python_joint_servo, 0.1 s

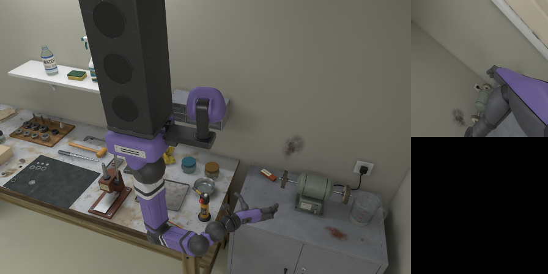R joints 20 -6 133 -76 -10 126, 366 191 359, 1 100 0, 100 -1 0, 93, tips 15 -37 105, 21 130 99, 4 132 103, -12 132 99, -32 124 76. Torso joints 604. Base. Camera 439 -702 1347, -25 75 -61, 95 31 0
arm.servo_j([0.358, -0.098, 2.314, -1.329, -0.178, 2.193])
arm.gripper.move(0.093)
arm.move_thumb(0.015, -0.037, 0.105)
arm.move_index(0.021, 0.130, 0.099)
arm.move_middle(0.004, 0.132, 0.103)
arm.move_ring(-0.012, 0.132, 0.099)
arm.move_little(-0.032, 0.124, 0.076)
torso.move(0.604)
base.move(0.000, 0.000, 0.000)

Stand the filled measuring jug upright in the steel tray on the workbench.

arm.servo_j([0.357, -0.097, 2.314, -1.329, -0.179, 2.194])
arm.move_index(0.021, 0.131, 0.099)
arm.move_middle(0.004, 0.133, 0.103)
arm.move_ring(-0.012, 0.132, 0.100)
base.move(0.064, -0.002, 0.000)
